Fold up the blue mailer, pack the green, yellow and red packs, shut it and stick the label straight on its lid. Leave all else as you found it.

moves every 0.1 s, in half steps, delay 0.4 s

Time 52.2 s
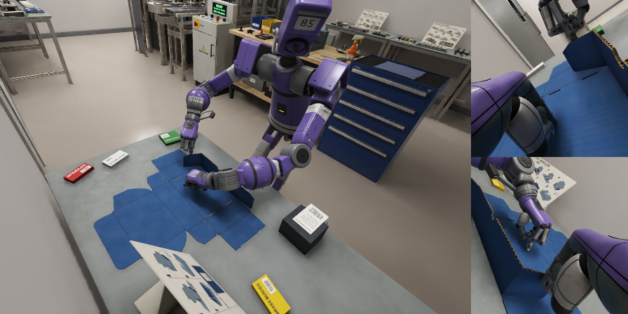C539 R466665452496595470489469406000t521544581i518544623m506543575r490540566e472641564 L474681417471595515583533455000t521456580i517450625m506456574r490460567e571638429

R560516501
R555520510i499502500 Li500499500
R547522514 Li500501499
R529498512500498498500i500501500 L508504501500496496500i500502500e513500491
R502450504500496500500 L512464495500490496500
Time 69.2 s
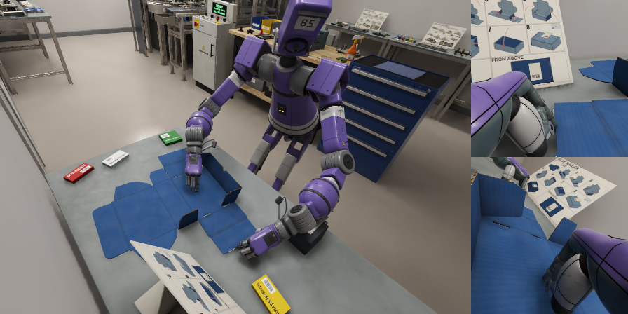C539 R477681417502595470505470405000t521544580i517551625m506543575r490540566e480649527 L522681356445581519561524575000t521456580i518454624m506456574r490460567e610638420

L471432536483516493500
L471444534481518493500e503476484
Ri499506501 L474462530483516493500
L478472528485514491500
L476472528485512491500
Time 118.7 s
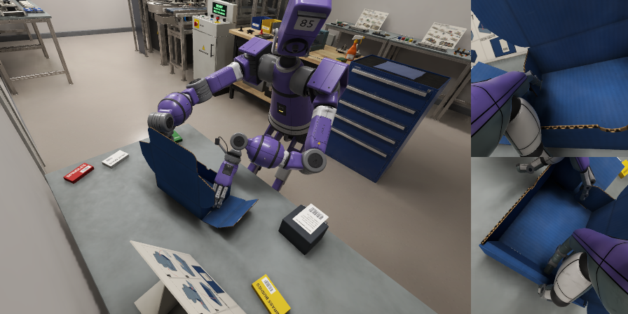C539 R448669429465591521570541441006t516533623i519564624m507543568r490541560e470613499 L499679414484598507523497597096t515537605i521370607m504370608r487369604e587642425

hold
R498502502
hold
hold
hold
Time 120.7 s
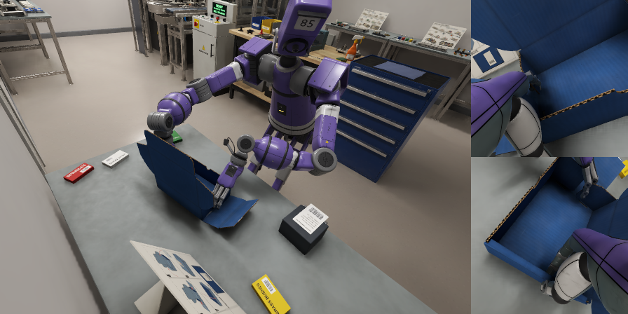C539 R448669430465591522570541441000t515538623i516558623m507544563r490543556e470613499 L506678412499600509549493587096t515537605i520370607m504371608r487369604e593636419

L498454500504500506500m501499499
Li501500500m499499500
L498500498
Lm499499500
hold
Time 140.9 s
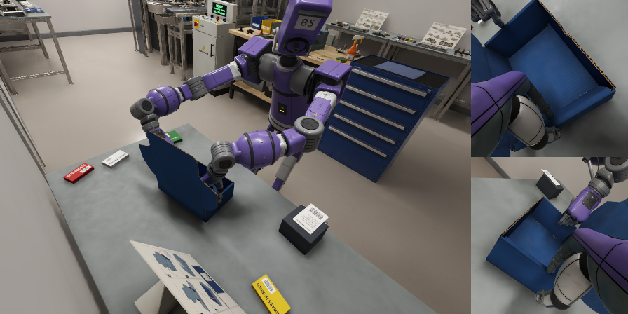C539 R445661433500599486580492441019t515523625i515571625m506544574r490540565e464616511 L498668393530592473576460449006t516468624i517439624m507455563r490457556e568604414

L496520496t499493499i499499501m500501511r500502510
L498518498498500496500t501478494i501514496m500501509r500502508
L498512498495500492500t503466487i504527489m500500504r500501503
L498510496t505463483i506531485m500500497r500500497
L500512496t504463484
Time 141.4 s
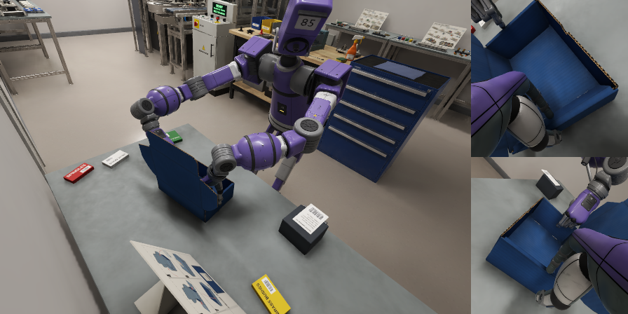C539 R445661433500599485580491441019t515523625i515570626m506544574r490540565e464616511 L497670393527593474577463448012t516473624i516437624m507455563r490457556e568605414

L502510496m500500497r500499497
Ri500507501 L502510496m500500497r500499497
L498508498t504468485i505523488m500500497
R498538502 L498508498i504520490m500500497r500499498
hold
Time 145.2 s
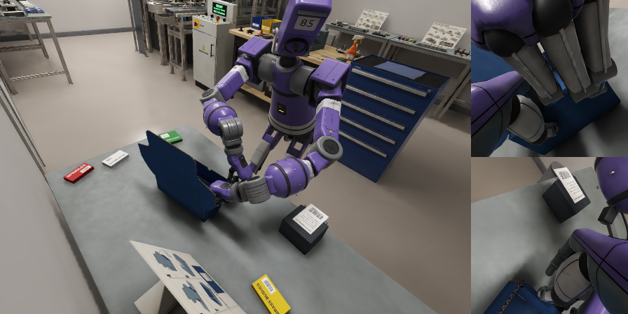C539 R514659404469595497581524446010t515529625i516564625m506544575r490540566e487617485 L499671391476597502578521440000t516460623i516441624m507455563r490457556e588619411

R498518500 L500504498t504471487i506529486m500500504r500501504
R496520500t501504499 L502506498t504468483i506532482m500499498r500500497
R494520500500500498500 L502506498i507532482m500500497
R494520500t502505500 Li507532482m500500497r500500497
R494522500t503506500 Lm500500497r500499497
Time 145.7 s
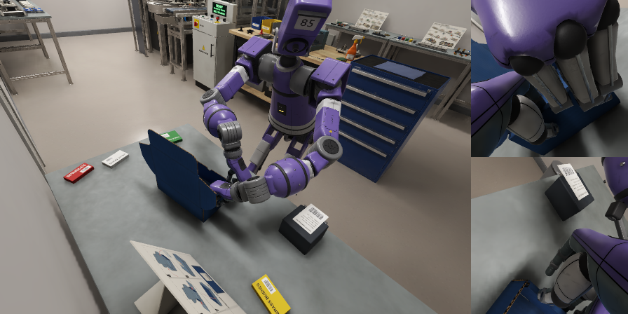C539 R513663404469595496581524446013t514526625i516564625m506544575r490540566e487619486 L499671391476597502578521440000t515460623i516441625m506457569r490460563e588619411

Re494504504 Lt505470484
Rt503507500 Li507533482m500499498r500499498
hold
Rt504508499
Rt504508499 Lm500500499r500499499
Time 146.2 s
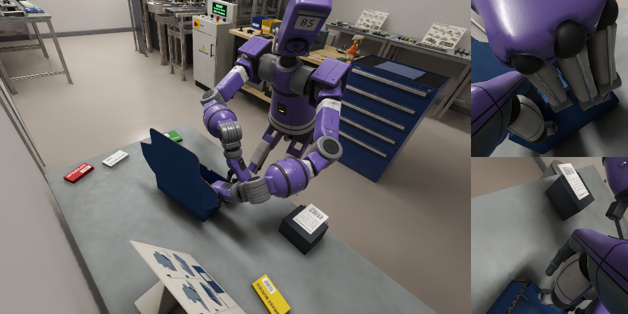C539 R513663404469595496581524446013t513526624i516564625m506544575r490540566e487619486 L499671391476597502578521440000t515458622i516441625m507456565r490459558e588619411

hold
Rt504508499 Lt504477489i505526488
R494524502t504509499 L498504500t501492497i501509497
R494526502t505509499 L494504502t500501500i500499500m500500501r500501501
R494528502t505509499 Lt500501500i500499500
Lt500499500i500500499
R494530500 Lt501499500i500499500
R494532500t506509499 Lt501502499i500496500
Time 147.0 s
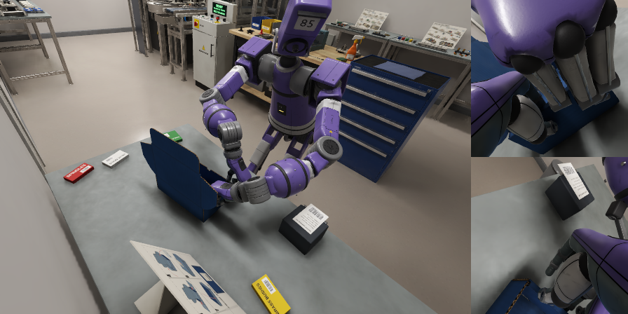C539 R513663404468595496581525446012t514527624i516564625m506544575r490540566e486619486 L499671391476597502578521441000t515459623i516440625m507455563r490457556e588619411

R494534502t506510499 Lt501513500i500489501m500502503r500501503
Lt501516500i499491500m500502504r500501505
Li499496500m500501507r500501506
Lt500505501m500501505r500501505
Rt507509498 Lt500500501m499499508r500500504
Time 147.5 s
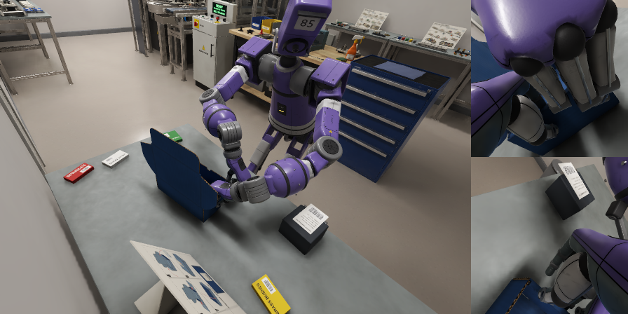C539 R513663404468595496581525446011t514528624i516564625m506544575r490540566e486619486 L499671392476597502578521440001t514463623i516438625m507455564r490458557e588620411

Rt508509498 Lm499498507
R494532500 Lm499498507
R496516500t508510499 L498504498m500498506r500500501
R498498500 L496502498m500498507e498492498
R494482504497502488500t508509499 L496494498
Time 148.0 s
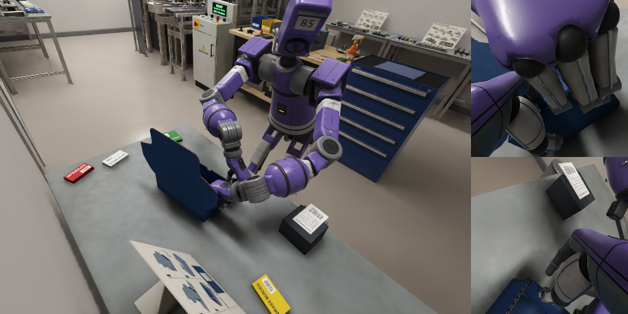C539 R513663404468595496581525446010t513528624i516564625m506544575r490540566e486619486 L498671392476597502578521440019t515478624i515430625m507458570r490460565e588620411

R491472509491504483500t506507499 L500484500500500498500
R487466513489506483500t501501500 L500464502495500492500
R481464516489508483500t495493501 L500446500491498485500m500500499
R454466528491516483500t494492501 L510446495491498483500
R425468542495526482500 L519452490491496483500m500501498
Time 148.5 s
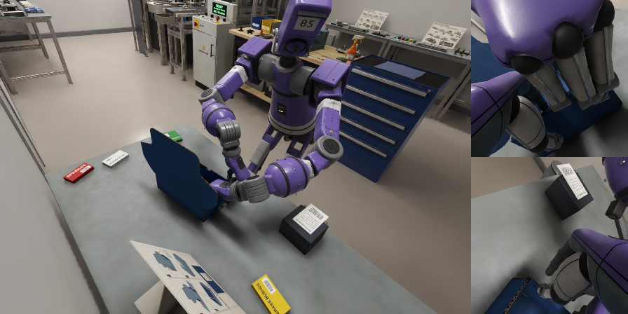C539 R512661405471596496581522446004t520535624i516564625m506544575r490540566e485618487 L498670391476597502578521440019t515477624i515430625m506456576r490460566e588618410

R414468549497532484500t497497500 L522456496497486490500m500501498
R410468553497534484500 L520456504504474498500i500499500m500500498e545474486
R412470553497534484500 L525460508508470501500m500500498e555476488
R410472553497532484500 L527460512508470503500
R410474555497532484500 L531466516508468503500
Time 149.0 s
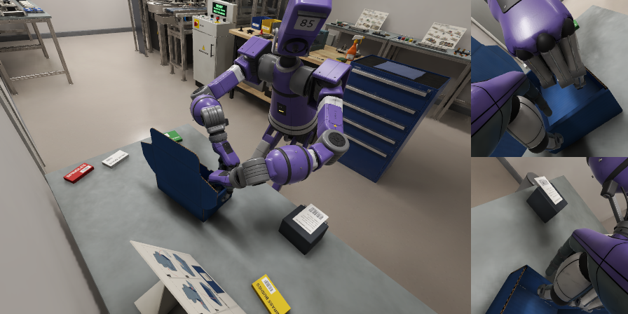C539 R502652411485598490575504434009t516530624i516564625m506544575r490540566e474621499 L500658390487599495580507441019t515477624i515431625m506456577r490460566e589610408

R412476555497532484500e472492575 L536472519508468501500
R408478558497534484500 L540474521508470501500
R416478553497530486500 L540478521508470503500
R449488534499518490500 L540482523508470501500
R485496509500506496500 L538482521506472502500
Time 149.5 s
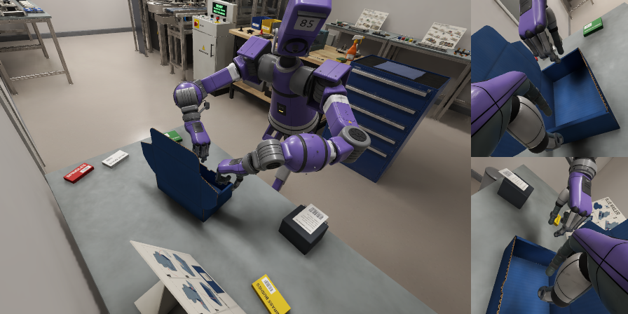C539 R478644425497599489551492414010t515529624i516564625m506544575r490540566e463622519 L507647393488599497593510465019t515477624i515430625m506456575r490460566e604604405

L523488512504482502500
hold
hold
hold
hold
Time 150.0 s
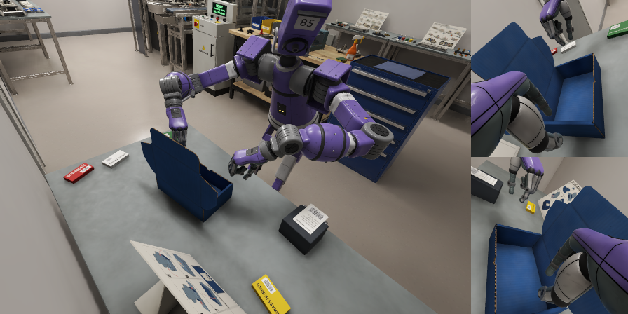C539 R462639435505599486531486406010t515529624i516564625m506544575r490540566e458620532 L518640399486599500599514494019t515477624i515430625m506456575r490460566e621599407

Lt500503501i500495502m500501504r500501501
Lt499514502i500483502m499495522r500502513
Lt500526501i502476501m497472543r499492537
Lt500530498i505472498m497448544r497455553
Lt501522496i506480497m497446526r498439541
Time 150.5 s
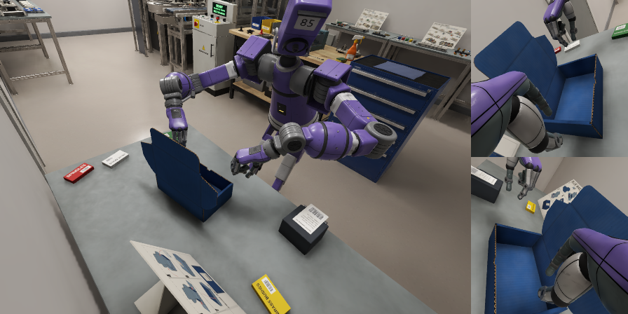C539 R462639435505599487531486406010t515529624i516564625m506544575r490540566e459620532 L519640400486599500599514496019t515477624i515430625m506456575r490460566e622599407

Lm501470507r499449517
Lm501483500r500471500
Lr500487498
hold
Rt500499500i499502500
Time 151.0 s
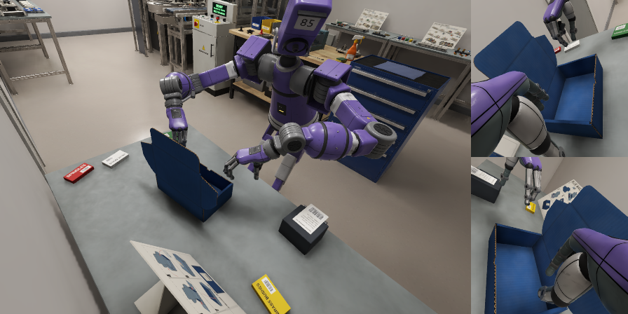C539 R462639435505599487531486406010t515529624i516564625m506544575r490540566e459620532 L519640400486599500599514496095t515509624i520395625m503404626r487413624e622599407

Rt500489502i499515501m500502507r500500502
Rt499471501i499535497m498517528r499503519
Rt500447490i503553487m497554539r497533545
Rt499450484i502545484m497575526r496570542
Rt499466483i506530485m500569504r498585516
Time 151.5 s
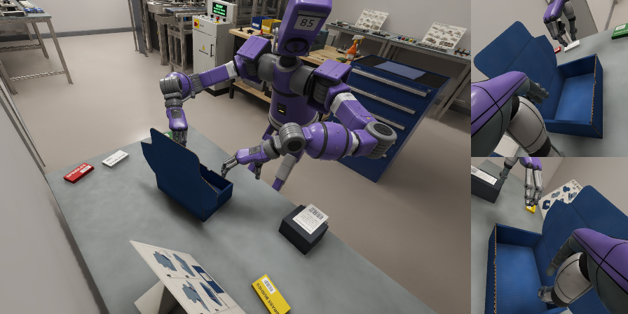C539 R462639435505599487531486406011t515529624i515565625m506544575r490540566e459620532 L519640400486599500599514496096t516512623i521394624m504394626r487393622e622599407

Rt501483488i505514492r500560494
Ri504506496
Rt501497497r501507495
Ri500501499
R497502508500504500500t500504504i500496504m500497504r500496504
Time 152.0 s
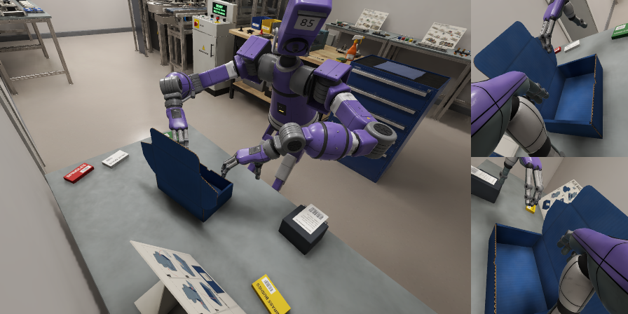C539 R462639435505599487531486406096t513468611i519626610m503623612r486616612e459621532 L519640400486599500599514496096t516512623i521394624m504394626r487393622e622599407

R488510531502518500500t500510508i500490508m500491508r500490509
R480518552504532500500t500512509i500488510m500488510r500489509
R477518560504536498500t500510507i500487509m500487509r500488509
R475520562504538498500t500507504i500495504m500494504r500495504
R477520560504538500500t500504502i500495503m500495503r500495503
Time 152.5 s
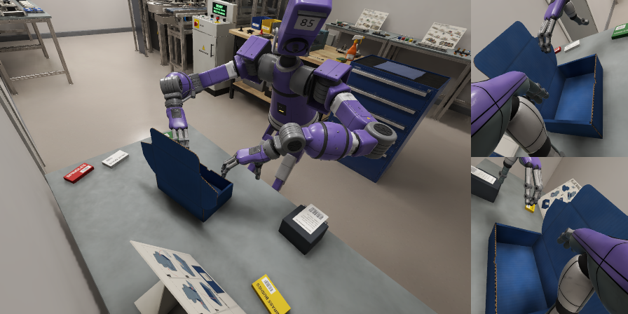C539 R461640437504599487528486405096t515466609i521628609m504628610r487628607e458621533 L519640400486599500599514496096t516512623i521394624m504394626r487393622e622599407

R477520560504536500500t500503502
R477520562504536498500t500500501i500495502m500497501
R477520562506536498500t500493496i500499500m500499500
R477520560506536500500t500498499
R477520560506538500500t500506502i500498501m500499501
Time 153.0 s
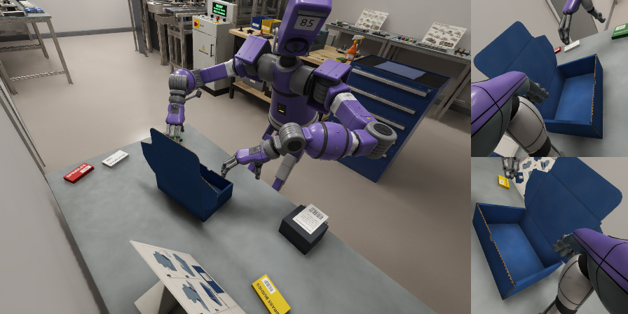C539 R455645453501599489494489401096t515479618i521614620m504615621r487615617e458621551 L519640400486599500599514496096t516512623i521394624m504394626r487393622e622599407

R477520560504538498500t500521507i499490504m500495502
R475520562504536498500t500499499i500502499m500501500
R477520560506536500500t500497499i500504499
R477520560506536500500m500503499
R475520562506538498500
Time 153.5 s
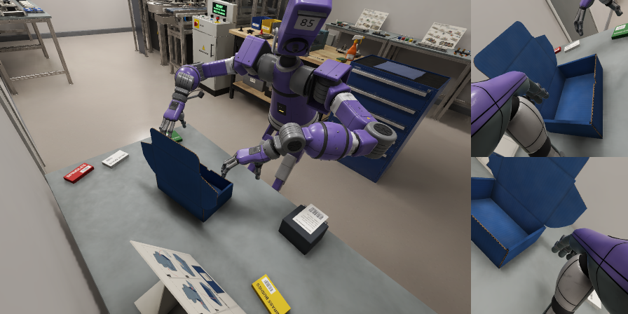C539 R448650469499600493460494409096t515481619i521610621m504612622r488614617e460618567 L519640400486599500599514496096t516512623i521394624m504394626r487393622e622599407

R475520562504536498500
R477524560504534500500
R479534558504528500500
R481554544504516500500
R488564529
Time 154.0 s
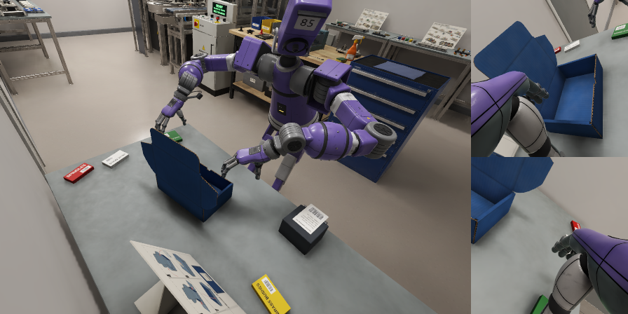C539 R441656486500600498431498428096t515482620i521613621m504613621r488614617e463610580 L519640400486599500599514496096t516512623i521394624m504394626r487393622e622599407

R495542514500500500500
hold
hold
hold
hold
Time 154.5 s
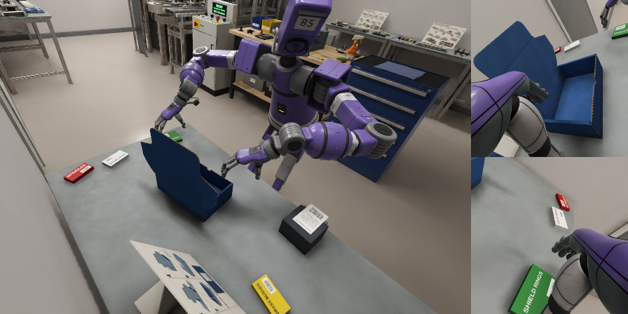C539 R436668498500600500420500441096t515482620i521612621m504613621r488614617e465605587 L519640400486599500599514496096t516512623i521394624m504394626r487393622e622599407

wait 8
R498532502e497508492
R496562502e502528494
R496560500e503534492
R500542500500502500500e504526494
R502522500
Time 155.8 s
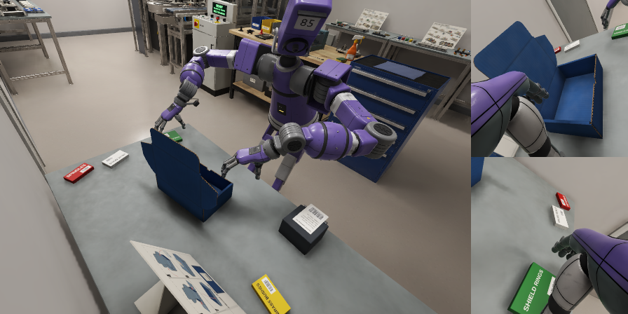C539 R436669498499600500420499440096t515482620i521612621m504613621r488614617e465604587 L519640400486599500599514496096t516512623i521394624m504394626r487393622e622599407

R500508500
hold
Rt500503502i500495503m500497502r500498501
Rt500505503i500493504m500495503r500496503
Ri500492504m500495503
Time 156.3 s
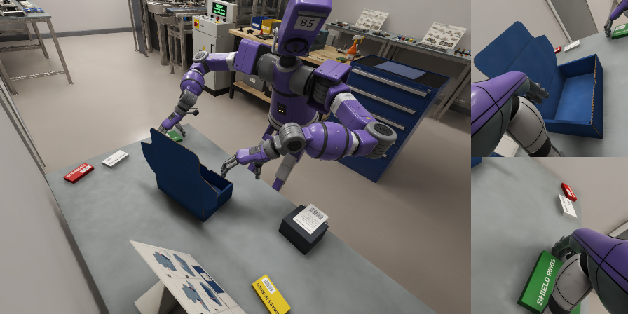C539 R436681499500600500419500441096t515482620i521612621m504613621r488614617e466611585 L519640400486599500599514496096t516512623i521394624m504394626r487393622e622599407

Rt500505502i500493502m500495502r500496503
Rt500506502m500495501r500494502
Ri500496501m500495501r500494501
Ri500504499m500495500r500494500
Rt500497499m500495500r500495500
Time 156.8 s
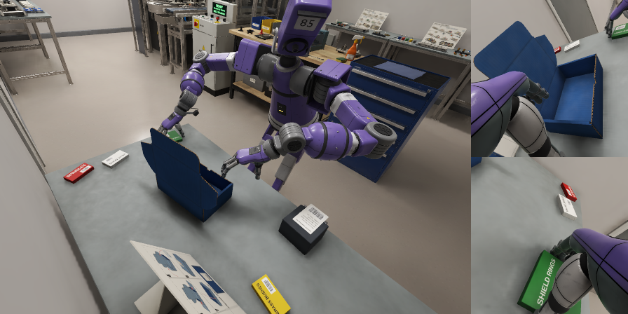C539 R436681498500600500419500441096t515486622i521605624m504608624r488610620e466611585 L519640400486599500599514496096t516512623i521394624m504394626r487393622e622599407

Rm500495500r500495500
Rm500494500r500495500
Rr500495500
Rm500495500r500495500
Rm500494500r500495500
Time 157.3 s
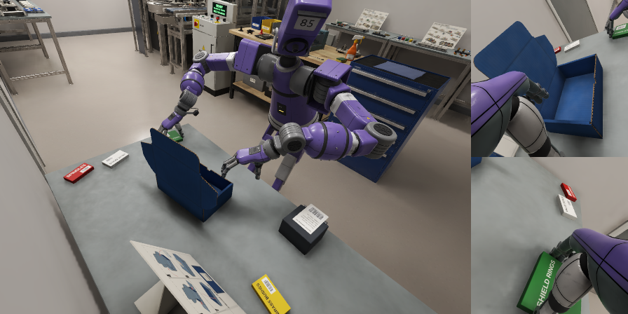C539 R436681498499600500419500441096t515489623i521602625m504601625r488601621e466611585 L519640400486599500599514496096t516512623i521394624m504394626r487393622e622599407

Rr500495500
Rm500495500r500495500
Rm500495500r500495500
Rm500495500r500499500
Rm500495501r500501500
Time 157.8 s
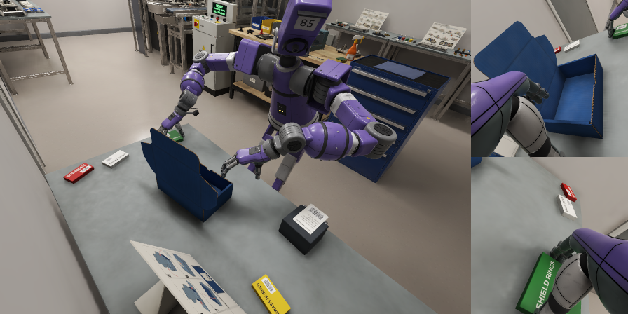C539 R436681498499600500419500441096t515487623i521603625m504594625r488593621e466611585 L519640400486599500599514496096t516512623i521394624m504394626r487393622e622599407

Rt500509503i500496501m500499500r500502500
Rt500518504i500492502m500496500r500501500
R500496502t500525505i500488503m500494500r500499500
R500468500t500522504m500491500r500497500
R500436498t499520503i500491501m500484498r500494501
R500418500t498519503
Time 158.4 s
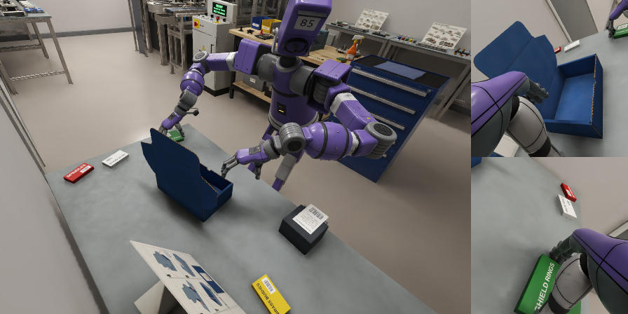C539 R436681498499600500419499441095t515486622i521602625m504590625r488591621e466611585 L519640400486599500599514496096t516512623i521394624m504394626r487393622e622599407

R500422500
R500452500t497521503i500496500
R500484500m501487499
hold
hold
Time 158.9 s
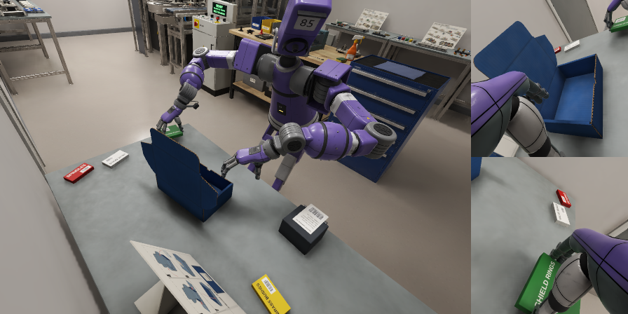C539 R436669499499600500419500441086t516492624i521593627m503591625r487592622e465604587 L519640400486599500599514496096t516512623i521394624m504394626r487393622e622599407

hold
hold
hold
Rt496521503r501496500
hold
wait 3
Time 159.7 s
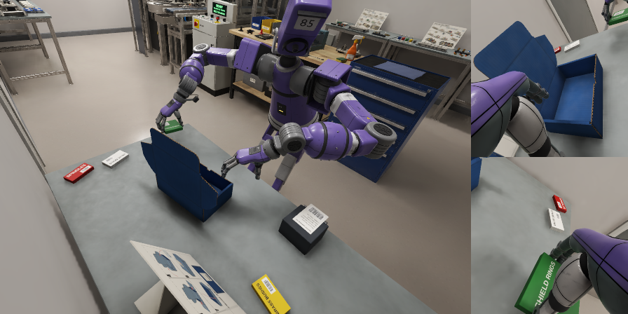C539 R436663499500600500419500441086t516491624i521593627m504591625r487591622e465601587 L519640400486599500599514496096t516512623i521394624m504394626r487393622e622599407

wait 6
Rt498520503i500495501
hold
hold
hold
hold
hold
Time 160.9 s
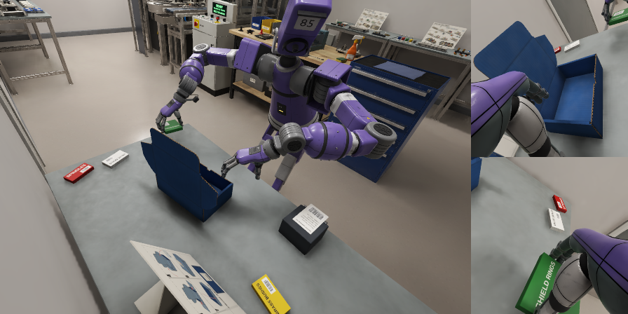C539 R436663499500600500419500441086t514491624i521593627m504591625r488592622e465601587 L519640400486599500599514496096t516512623i521394624m504394626r487393622e622599407

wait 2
R510496479500484500500
R521492460500468500500
R524490452500464500500
R524490452500466500500
R526490452500464500500
R526492452500464500500t499519504r500496500
R524492452500464500500
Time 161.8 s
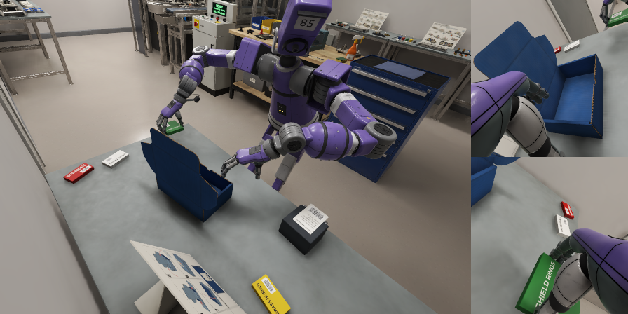C539 R438663494500600500427500432086t514491624i521593627m504591625r488592622e464604586 L519640400486599500599514496096t516512623i521394624m504394626r487393622e622599407

R524490454500464500500
R526490452500464500500
R524492452500464500500
R524492454500464498500
R526490452500464498500
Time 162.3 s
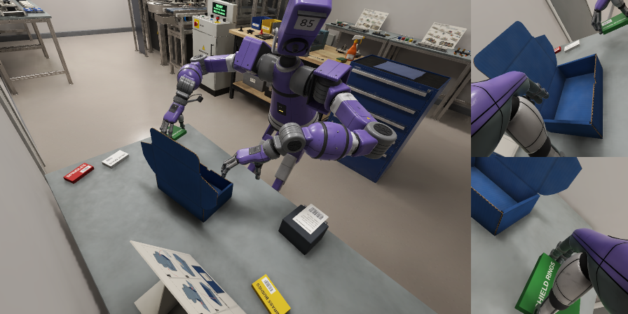C539 R445660481499600500453500412087t514490624i521592627m504591625r488592622e462613578 L519640400486599500599514496096t516512623i521394624m504394626r487393622e622599407

R524492452500466500500
R524492452500464500500e490510449
R524492452498464500500
R524490454498464500500
R526490454500464500500
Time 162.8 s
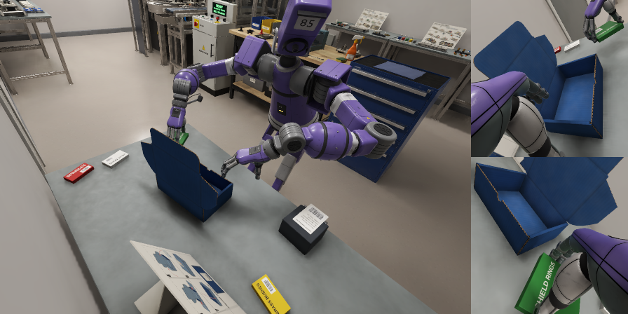C539 R452658468500600500486500401087t515490624i521592627m504591625r487592622e460620566 L519640400486599500599514496096t516512623i521394624m504394626r487393622e622599407

R526490452500464500500
R524490452500466500500
R524490452500464500500
R524492452500464500500
R524492452500464500500
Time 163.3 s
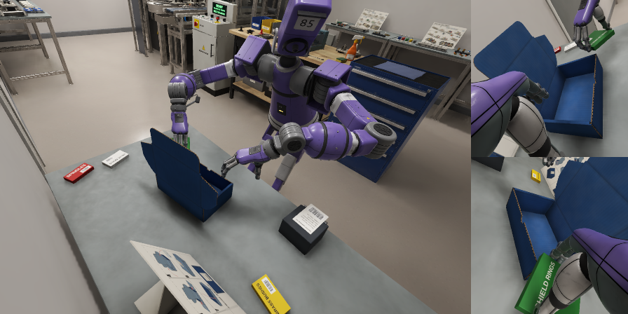C539 R459656456500600500520500402087t515490624i521592627m504591625r487592622e458623551 L519640400486599500599514496096t516512623i521394624m504394626r487393622e622599407

R524492454500466502500
R526490454500466500500
R526490452500464500500t498519504i499496501m501487499
R524490450500464500500
R528490444500470500500
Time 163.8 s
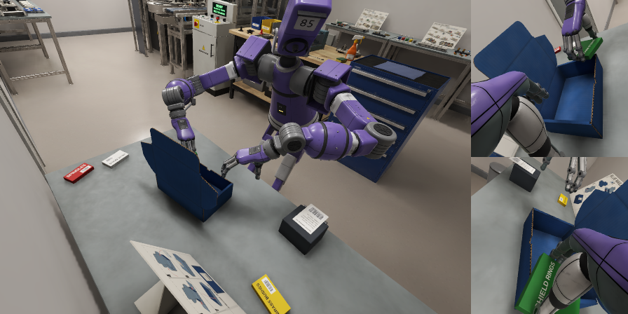C539 R466653443500600500552500414087t515490624i521592627m504591625r487592622e459623532 L519640400486599500599514496096t516512623i521394624m504394626r487393622e622599407

R531492439498478502500
R529510439498488502500
R520526446
R509522467
hold
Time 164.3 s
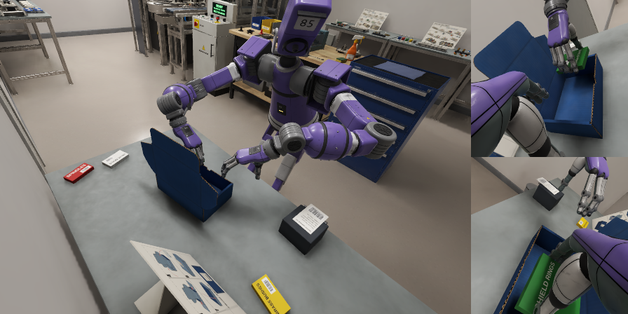C539 R473651429500600500576500435087t515490624i520593628m504591626r487592622e464619512 L519640400486599500599514496096t516512623i521394624m504394626r487393622e622599407

hold
hold
hold
hold
hold
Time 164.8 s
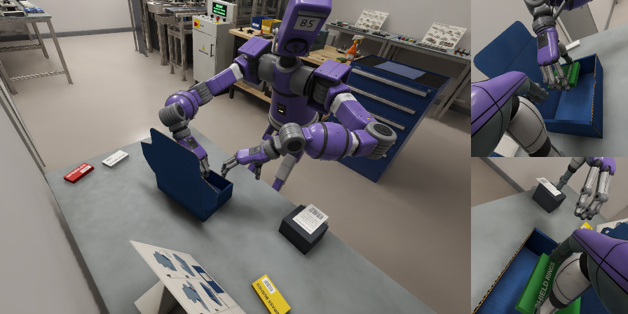C539 R478654418500600500580500440087t515490624i520593628m504591626r487592622e471618501 L519640400486599500599514496096t516512623i521394624m504394626r487393622e622599407

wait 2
R500536498
R500570498
R500584498
R500578498500500500500
R500568500
R500552500
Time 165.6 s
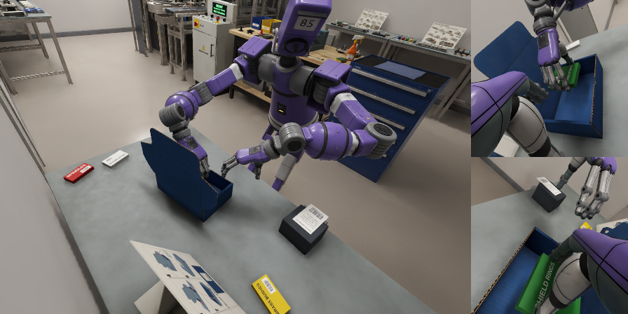C539 R478657418499600499580500439087t515490624i520593628m504591626r487592622e471619501 L519640400486599500599514496096t516512623i521394624m504394626r487393622e622599407

R500538500
R500526502t499513503i500496500m501490499r500497500
R500512500t500504501i500499500m500497500r500499500
R500504500t500499500i500501500m500501500r500501500
Ri500502500m500502500r500502500
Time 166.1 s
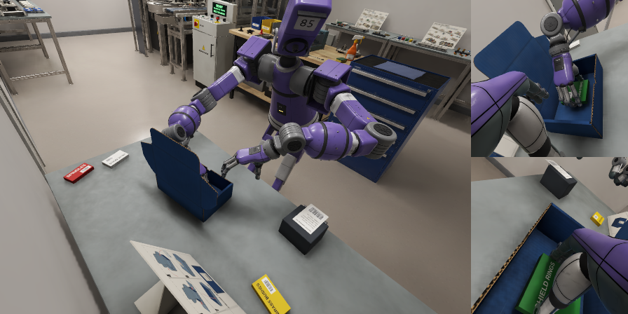C539 R478677418500600500580500439087t515490624i520593628m504591626r487592622e476626500 L519640400486599500599514496096t516512623i521394624m504394626r487393622e622599407

Rt500499500i500502500m500502500r500503500
Rt500499499i500503499m500503500r500503500
Rt500496498i500508497m500508500r500507500
Rt500495497i500513495m500515499r500512499
Rt500496498i500514494m500518498r500512499
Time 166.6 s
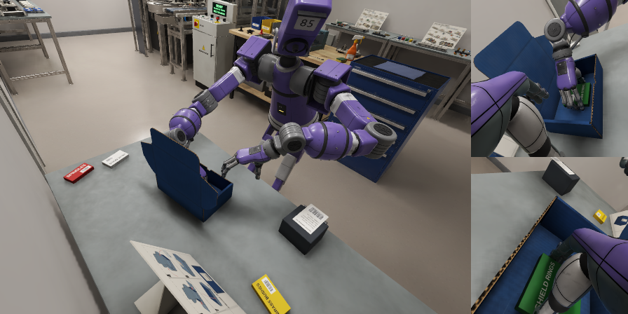C539 R478680418500600499580500439091t515487623i521594627m504592625r487593622e477627500 L519640400486599500599514496096t516512623i521394624m504394626r487393622e622599407

Rt500501500i501515493m500516498
Rt502503502i501507497m500510498
Rt502503502i501502499m500499500
Rm500494501
Rt499501500m500493501
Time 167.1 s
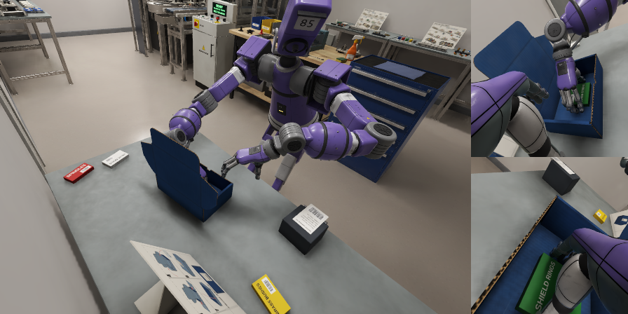C539 R478680418500600500580500439096t515482620i520604625m504609624r487607621e477627500 L519640400486599500599514496096t516512623i521394624m504394626r487393622e622599407

Rt498501500i500503499m500496501
hold
hold
hold
hold
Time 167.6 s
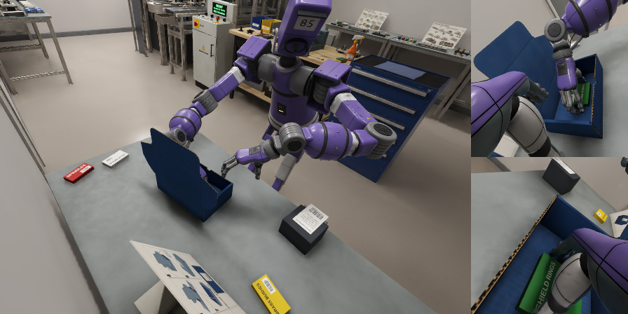C539 R478680418500600500580500439096t516486622i521604625m504609624r487608621e477627500 L519640400486599500599514496096t516512623i521394624m504394626r487393622e622599407

hold
hold
hold
hold
Rm500499500
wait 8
Rm499499501
hold
hold
Rm500499500
hold
hold
hold
R500470500e488484503 L525504466498490496500
R500438500e478474506 L551508430493480493500
R500422498m500501500 L563508415491476493500
R502426500 L562510417491476493500
R500422500 L559510415491476491500
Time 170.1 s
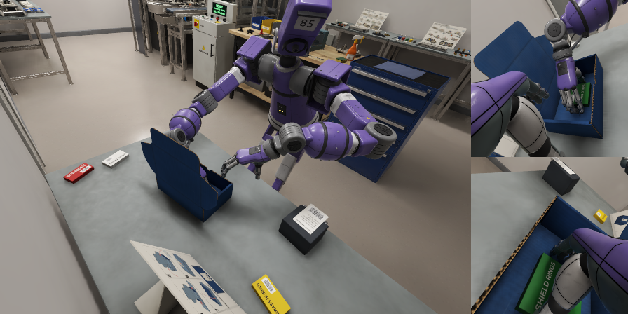C539 R478680418500600500580500439096t515486622i521607624m504607625r487608621e477627500 L519640399486599500599514497096t516512623i521394624m504394626r488393622e622599407

R498428504500502498500 L558510417491476491500
R492436525496514496500 L560510417491476491500e523490508
R486444549492526495500 L561510415491476491500e514492505
R481450564490532495500 L558508419489478491500e510494503
R481450566488534495500 L558508417489476491500
